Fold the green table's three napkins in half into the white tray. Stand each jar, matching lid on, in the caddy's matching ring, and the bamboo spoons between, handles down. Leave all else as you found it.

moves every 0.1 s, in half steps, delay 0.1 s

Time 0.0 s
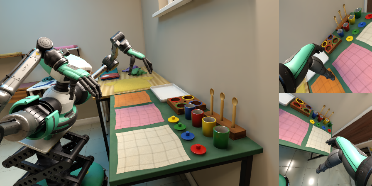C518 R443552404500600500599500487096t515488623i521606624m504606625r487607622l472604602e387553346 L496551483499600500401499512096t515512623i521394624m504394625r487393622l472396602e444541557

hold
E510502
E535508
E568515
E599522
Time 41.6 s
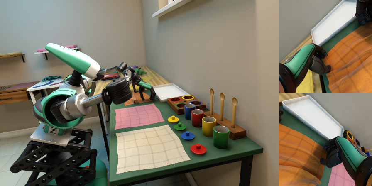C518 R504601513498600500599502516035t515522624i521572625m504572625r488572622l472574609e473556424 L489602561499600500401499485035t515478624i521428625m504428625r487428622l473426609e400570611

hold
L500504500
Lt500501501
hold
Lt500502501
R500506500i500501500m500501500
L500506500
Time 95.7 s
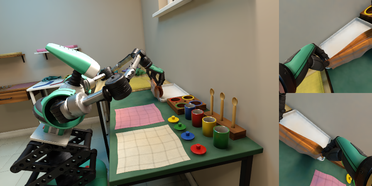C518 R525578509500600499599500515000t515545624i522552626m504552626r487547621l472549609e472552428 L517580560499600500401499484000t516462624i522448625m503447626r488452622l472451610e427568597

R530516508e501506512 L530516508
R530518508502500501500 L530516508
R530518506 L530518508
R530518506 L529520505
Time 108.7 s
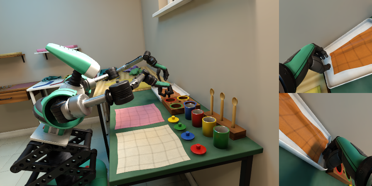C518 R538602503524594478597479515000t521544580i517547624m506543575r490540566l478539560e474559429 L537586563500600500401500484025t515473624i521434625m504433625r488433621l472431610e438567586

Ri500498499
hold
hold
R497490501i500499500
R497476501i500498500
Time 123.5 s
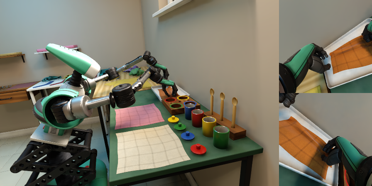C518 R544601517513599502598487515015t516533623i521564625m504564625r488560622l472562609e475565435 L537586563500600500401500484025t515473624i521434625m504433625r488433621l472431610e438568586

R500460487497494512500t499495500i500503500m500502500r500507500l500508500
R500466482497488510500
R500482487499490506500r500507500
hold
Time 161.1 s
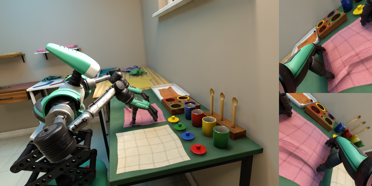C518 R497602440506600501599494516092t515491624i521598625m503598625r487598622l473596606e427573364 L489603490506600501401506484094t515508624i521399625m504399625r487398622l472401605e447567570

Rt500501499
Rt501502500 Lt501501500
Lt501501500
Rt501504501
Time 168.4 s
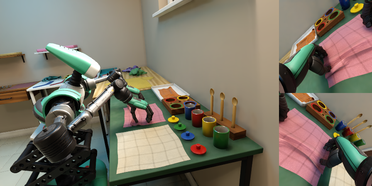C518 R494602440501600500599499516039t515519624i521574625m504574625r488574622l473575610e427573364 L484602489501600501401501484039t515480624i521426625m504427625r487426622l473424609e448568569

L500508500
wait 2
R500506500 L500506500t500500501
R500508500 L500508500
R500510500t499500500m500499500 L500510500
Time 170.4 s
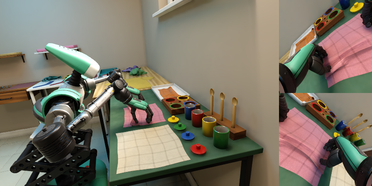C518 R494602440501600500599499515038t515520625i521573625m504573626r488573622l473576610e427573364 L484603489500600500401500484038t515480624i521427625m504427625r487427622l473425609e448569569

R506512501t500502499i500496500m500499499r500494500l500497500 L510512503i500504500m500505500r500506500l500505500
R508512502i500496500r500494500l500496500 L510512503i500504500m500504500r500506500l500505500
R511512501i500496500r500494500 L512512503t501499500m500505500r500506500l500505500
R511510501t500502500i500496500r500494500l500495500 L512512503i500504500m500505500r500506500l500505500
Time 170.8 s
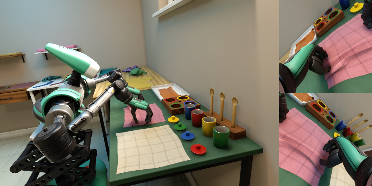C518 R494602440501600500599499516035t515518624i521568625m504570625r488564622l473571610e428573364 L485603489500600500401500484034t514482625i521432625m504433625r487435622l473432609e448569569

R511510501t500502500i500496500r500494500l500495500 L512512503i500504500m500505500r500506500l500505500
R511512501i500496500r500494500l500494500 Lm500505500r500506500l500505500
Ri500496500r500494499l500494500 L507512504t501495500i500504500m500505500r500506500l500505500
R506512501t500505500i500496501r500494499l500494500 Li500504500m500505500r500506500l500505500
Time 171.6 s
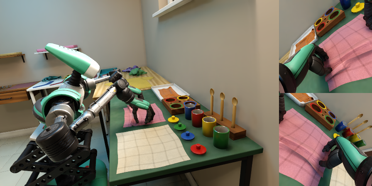C518 R496602440501600500599499515037t515512625i521559626m504571625r488550622l472558610e429574364 L486603489500600500401500484031t515488625i521441625m504443626r487450622l473444609e448569569

Rt501516498i499494498m500497500r500509500l500504500 Li500506500m500499500l500505500
Rt501525495i499489495m500494499r500509500l500505500 Li500507500l500504500
Rt502531492i499484493m500491498r500507500l500504500 Lt500485499i500504499m500502500r500497500l500499500
Rt502523493i499484494m500492498r500501500l500499500 Lt501476496i499509496m500506498r500499500l500499500
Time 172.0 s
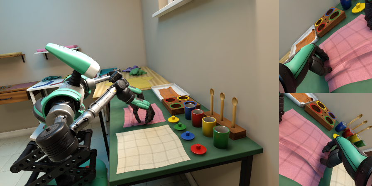C518 R497603440502600501599498515021t515526623i521556626m504568625r487554622l472558609e429574364 L487603489501600500401501484027t515486625i521445626m504443625r488453621l472450609e448569569

Ri499487496m500493499r500497500l500497500 Lt502466492i499514494m501509497l500500499
Rt502513496i499486495m500495499r500496500l501496500 Lt503467491i499515494m501509497r500502500l500502500
Ri499484494m500496500r500496500l501496500 Lm501507498
Rt502514496i498483494m500496500r500496500l500496500 Lt503480494i498509497m500505499
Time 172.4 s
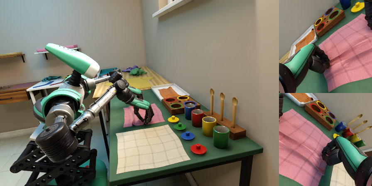C518 R497603440502600500599498515001t515539621i521552625m504559623r487554622l472556609e429574364 L486604489500600500401500484000t515467622i521454623m505451623r488452621l472450609e448569569

Rt501514495r500496500l500497500 Lt503480493i498510496m500506498
Rt502515495i494486494m500496500r500496500l500497500 Lt503479493i498511496m500506498
Rt502515494m500495499r500496500l500497500 Lt503477492i499512494m500507498
Rm500495499
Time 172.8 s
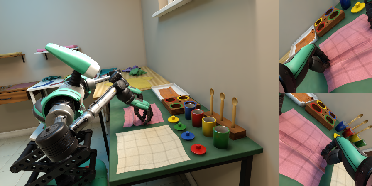C518 R496603440502600500599498515000t514543620i523544623m504557623r487549622l472551609e429574364 L486604489501600500401501484000t515467623i521454624m504452624r488453621l473451609e448569569

Rt504513495i496492496m500495499 Lt503476491m501508497
Rt505513495 Lt502476491m501507497
Rm501495499
Ri498491496
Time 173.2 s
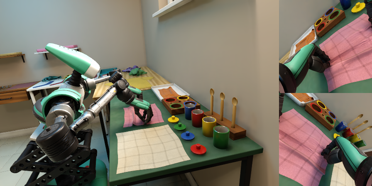C518 R497603440502600500599498516000t512545620i522543623m504555624r487547622l472549609e429574364 L487604489501600500401501484000t516467623i524454624m505454625r488453621l473451609e448569569

Ri498490495
Rt506513494 Lt502476491
Rt507513495
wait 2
R500500500500500500500m500494498
R500490500501500498500i499491495 Lt502476491
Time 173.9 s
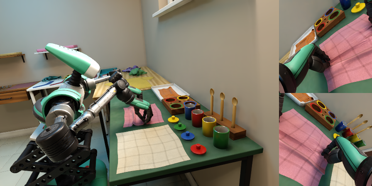C518 R496603440502600500599498516000t511545620i520543623m505555624r487547622l472549609e429574364 L487604489501600500401501484000t516466623i524454624m504454624r488453621l473451609e448569569

R498484499502500496500t506506498i500498499m500498499r500505500l500504501
R496484498t505498502i500506501m500501500r500508500l500505500
R493492496501500498500t504486504i501517502m500508501r500512500l500516501
R490498497t504479504i501520502m500513500r500521501l500517500
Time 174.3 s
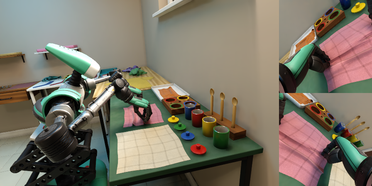C518 R496600440504600501599496516000t511546620i521545624m504555625r487550622l472552610e428573364 L487604489501600500401501484000t516466623i524454624m504454624r488453621l473451609e448569569

R487500496t504475504i501527503m500517501r500521500l500518500
R487500496t501483501i500517500m500513500r500515499l501510499
Rl501509499
hold
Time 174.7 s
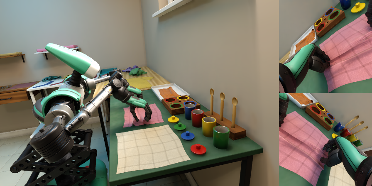C518 R493600439505600501599495516033t515523625i522571626m504572626r487573622l472572610e425573363 L487604489501600500401501484000t516466623i524454624m504454624r488453621l473451609e448569569

R502502501i500501500
R502504501
hold
hold
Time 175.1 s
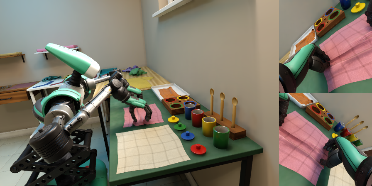C518 R493600439505600501599495516040t515519624i521574625m504574625r487575621l473577609e425573363 L487604489501600500401501484000t516466623i524454624m504454624r488453621l473451609e448569569

hold
hold
hold
R502502501
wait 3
R498506499499500502500
R495510497
R496514498
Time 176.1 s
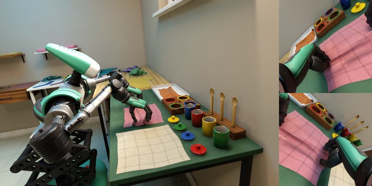C518 R493600439504600501599496516040t515519624i521574625m504574625r487575621l473577609e425573363 L487604489501600500401501484000t516466623i524454624m504454624r488453621l473451609e448569569

R500514500
hold
Rt500499500
hold
hold
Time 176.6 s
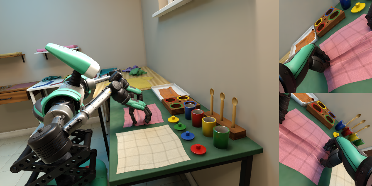C518 R492602439504600500599496516038t515521624i521574625m504574625r487575621l473577609e424573363 L487604489501600500401501484000t516466623i524454624m504454624r488453621l473451609e448569569

R500506500
R500508500
Rt501498501
hold
R502510501
hold
Rt501497501 Lt502476491
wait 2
Rt501505500i500495500m500495500r500496500l500495500
R503510499
R504510500t501506500r500496500l500495500
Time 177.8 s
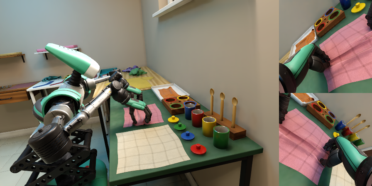C518 R492602439503600500599497516037t514521625i521573625m504573625r487574621l473576609e424573363 L487603489501600500401501484000t516466623i524454624m504454624r488453621l473451609e448569569

R508508502i500495500m500495500r500496500l500495500 Lt502476491
R508510502t500502499r500496500l500495500
R508510502i500496500m500495500r500496500l500495500
R508508502i500495500m500495500r500496500l500495500
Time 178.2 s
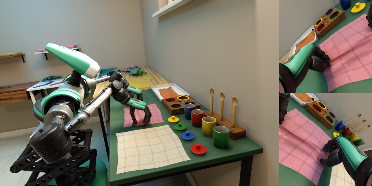C518 R493602439503600500599497516032t514519625i521567625m504567625r487568621l473569609e425573363 L486603489501600500401501484000t516466623i524454624m504454624r488453621l473451609e448569569

R508508502t501503500m500495500r500496500l500495500
R509508500t501503500i500495500m500495500r500496500l500495500
Ri500495500m500495500r500496500l500495500
R506510501i500495500m500495500r500496500l500495500
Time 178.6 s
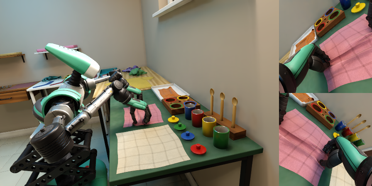C518 R493602439503600500599497516031t514516625i521562625m504561625r487563621l472563609e426573363 L486603489501600500401501484000t516466624i524454624m504454624r488453621l473451609e448569569

Ri500495500m500495500r500496500l500495500
Ri500495500m500495500r500496500l500495500
Ri500495500m500495500r500496500l500495500
R504508500i500495500m500495500r500496500l500495500
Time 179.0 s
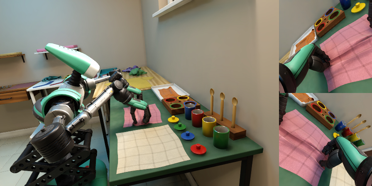C518 R494602439503600500599497516026t514514625i521556626m504555625r487559621l472557609e426573363 L486603489501600500401501484000t516466624i524454624m504454624r488453621l473451609e448569569

Ri500494500m500495500r500496500l500495500
Ri500494499m500495500r500496500l500495500
R504510500t501513499i499497499m500499499r500494500
Rt502524496i499493497m500496498r500493500
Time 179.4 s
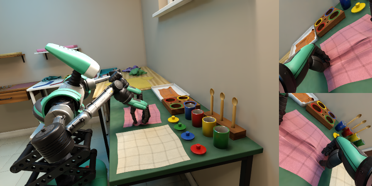C518 R494602440503600500599497516020t514514625i521550626m504549626r487554621l472551609e426573363 L486603489501600500401501484000t516466624i524454624m504454624r488453621l473451609e448569569

Rt503534492i498489495m500494496
R504508500t503536490i499489495m500493497
Rt503527492i499492496m501494498
hold
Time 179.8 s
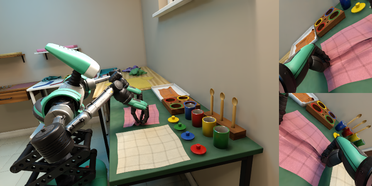C518 R494603440503600500599497516000t514527623i519542622m504544623r487547621l472549609e426573363 L486603489501600500401501484000t516466624i524454624m504454624r488453621l473451609e448569569

Rt503526492
Rt503527491
Ri498491496
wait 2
R505504498t503525492i499491496 L502506501t501478492i496511495
R505498498499500502500t503523493m499497498 L502502501t501479492m501505497
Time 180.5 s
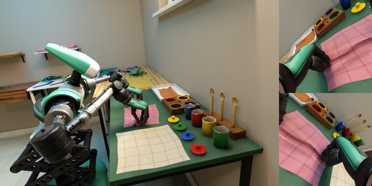C518 R494602440504600500599496516000t514530624i520544623m506544624r487547621l472549609e426573363 L486603489501600500401501484000t516466624i524454624m504454624r488453621l473451609e448569569

R505486498500500504500t503522493i499492496 L502488501t501480493i497511495m501505498
R504472500500500504500 L499472502t502481494
R502458501498500504500t502521493i498492496 L497456501t502482494
R502448501t502520493i496495497 L497446501e495464496
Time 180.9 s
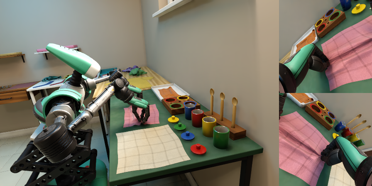C518 R495600439501600501599499516000t515531624i523543623m504544624r487547621l472549609e428573364 L487601489501600500401501484000t515465624i517451625m504455625r488453621l473451609e448568569

R504442502499500502500 L501442503e490450502
R504440502i498493497 L500440504e488450501
R505444504t503518494 L503442508t501483494e489458499
R505446507 L504444506i502512495e484450501
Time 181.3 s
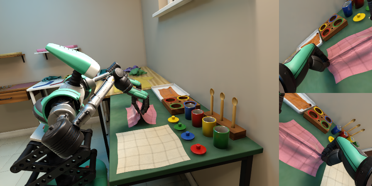C518 R495588440499600500599501515000t514532624i520546624m504545624r487547621l472549609e433572366 L487589490501600501401501484000t516465624i517451625m504455625r488453621l473451609e446559568

R505456512 L505456509m501504498e485460504
R506464514m501497498 L505464513e488476507
R507472521 L506472523
R509472531 L508472533
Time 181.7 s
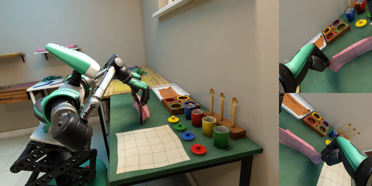C518 R496578442499600500599501515000t515532624i523545624m504545624r487547621l472549609e440570370 L488579492501600501401501484000t516465624i517451625m504455625r488453621l473451609e443551569

R508476542 L510476543
R511478550 L510478552
R510480556 L510480558
R510482561 L510482563
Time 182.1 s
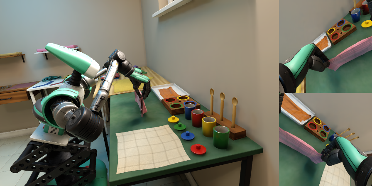C518 R499573450499600500599501515000t515532624i523545624m505545624r487547621l472549609e450567377 L490574500501600500401501484000t516465624i517451625m504455625r488453621l473451609e441550574

R509486564 L509484564
R507488563 L509488564e472506540
R506492561e530480548 L508492562e470506534
R504496555 L505496558e472508535
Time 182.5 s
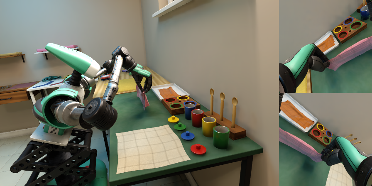C518 R502570463499600500599501515000t515532624i523545624m505545624r487547621l472549609e460564388 L493570513501600500401501484000t516465624i517451625m504455625r488453621l473451609e436552583

R502496555 L501496556
R501500554 L502500555
R501500552 L502500555
R501500552 L502500555
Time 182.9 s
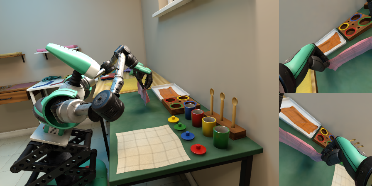C518 R504569475499600500599501515000t515532624i523545624m505545624r487547621l472549609e465561398 L495570525501600500401501484000t516465624i517451625m504455625r488453621l473451609e431554590

R501500554 L501498554
R501500554 L500498555
R499500553 L498500555
R498500555 L498500555
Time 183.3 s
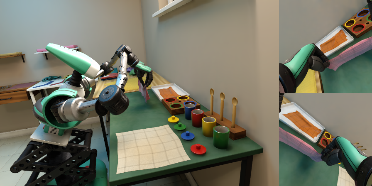C518 R505569487499600500599501515000t515532624i523545624m505545624r487547621l472549609e470559408 L496570536501600500401501484000t516465624i517451625m504455625r488453621l473451609e426557596

R498500555e507484546 L497500556e467508522
R496500554 L497498556e464504523
R495498551 L496498554
R496500545 L495500547
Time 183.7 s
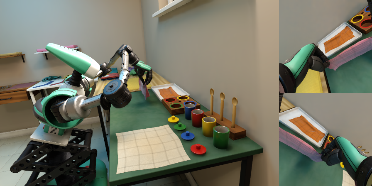C518 R505569498499600500599501515000t515532624i523545624m505545624r487547621l472549609e472556418 L496570548501600500401501484000t516465624i517451625m504455625r488453621l473451609e419559601

R499500535 L498500537
R498498521 L498498523
R497498510 L498498513
hold
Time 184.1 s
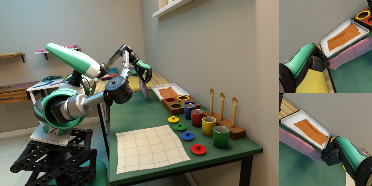C518 R505569506499600500599501515000t515532624i523545624m505545624r487547621l472549609e473555425 L496570556501600500401501484000t516465624i517451625m504455625r488453621l473451609e415560604

hold
hold
hold
hold
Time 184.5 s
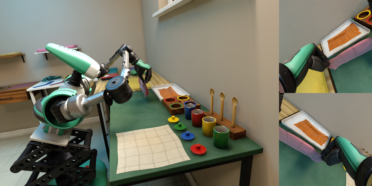C518 R505569507499600500599501515000t515532624i523545624m505545624r487547621l472549609e473555425 L496570557501600500401501484000t516465624i517451625m504455625r488453621l473451609e415561604

R500498500498500499500
hold
R503500499 L502500501
R504502500 L504502500
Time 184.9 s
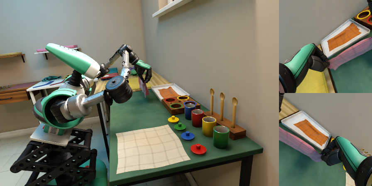C518 R505569507499600500599501515000t515532624i523545624m505545624r487547621l472549609e473555426 L496570557501600500401501484000t516465624i517451625m504455625r488453621l473451609e415561604

R513504502 L513504502
R521506503 L520506505
R526508506 L526508506
R530510508 L530510506
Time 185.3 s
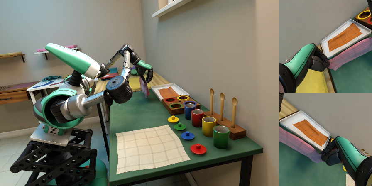C518 R508570507499600500599501515000t515532624i523545624m505545624r487547621l472549609e473555426 L499570557501600500401501484000t516465624i517451625m504455625r488453621l473451609e417561603

R531510509 L532510507
R531512509 L532510507
R532512507 L532512507
R534512508 L532512507500500500500
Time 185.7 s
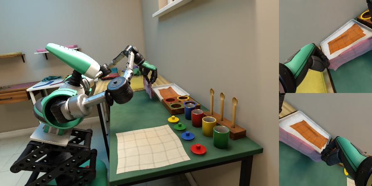C518 R514572508499600499599501515000t515532624i523545624m505545624r487547621l472549609e474557428 L506573558500600500401500484000t516465624i517451625m504455625r488453621l473451609e420562601

R534512508 L532512507
R531514509 L532512507
R530514508e500504504 L532514507
R530514506e500502504 L532514507e514498489
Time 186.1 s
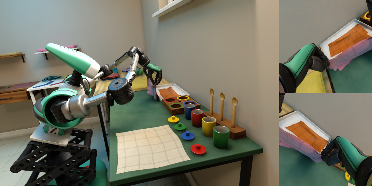C518 R522575510499600499599501515000t515532624i523545624m505545624r487547621l472549609e474558430 L513576559500600500401500484000t516465624i517451625m504455625r488453621l473451609e424563599

R530514506e500502509 L530516506
R530516506 L530514508
R530516508 L530518508
R531516509 L530518506
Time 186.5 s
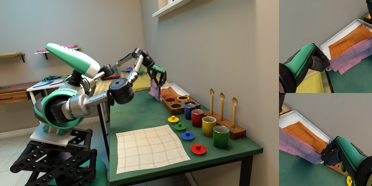C518 R528579511499600499599501515000t515532624i523545624m505545624r487547621l472549609e474559432 L520579560500600500401500484000t516465624i517451625m504455625r488453621l473451609e427563596

R531516509503500499500 L530516506
R530518508 L530516506
R529518505 L530516508
R529518505 L530518508
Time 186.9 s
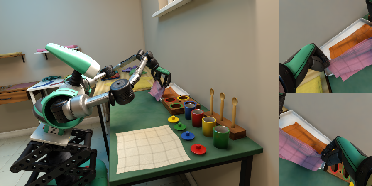C518 R535583512499600500599501515000t515532624i523545624m505545624r487547621l472549609e475561435 L526583561500600500401500484000t516465624i517451625m504455625r488453621l473451609e430564593

R530516508 L530516508
R530516508 L529516505
R530518506 L529516505
R530518506 L530518506
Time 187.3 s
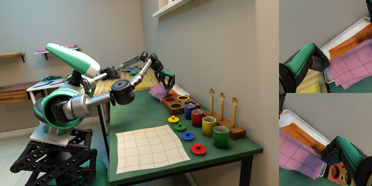C518 R541586513499600500599501515000t515532624i523545624m505545624r487547621l472549609e475562439 L533587562500600500401500484000t516465624i517451625m504455625r488453621l473451609e434565590

R530518506 L530518508
R530516508 L530518506
R530516508 L530518506
R530516508 L530516508
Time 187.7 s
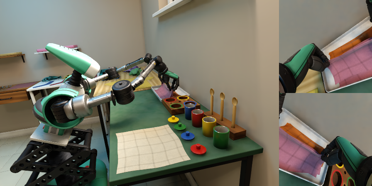C518 R548591514499600500599501515000t515532624i523545624m505545624r487547621l472549609e474564444 L540591563500600500401500484000t516465624i517451625m504455625r488453621l473451609e438567586

R530518508 L530516508
R530516508 L530516506
R528514507 L529516505
R526512506 L524514505
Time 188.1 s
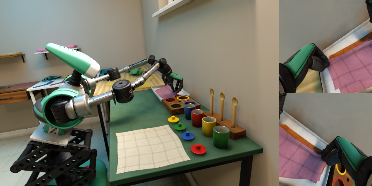C518 R555595515499600500599501515000t515532624i523545624m505545624r487547621l472549609e473565451 L546595564500600500401500484000t516465624i517451625m504455625r488453621l473451609e442567580

R520510505 L518510504
R512506503 L512504503
R506502501 L506500501
hold
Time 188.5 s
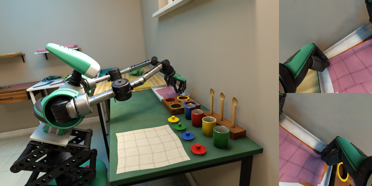C518 R559597516499600500599501516000t515532624i523545624m505545624r487547621l472549609e471565458 L550597565500600500401500484000t516465624i517451625m504455625r488453621l473451609e445568575

hold
hold
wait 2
R497496501
hold
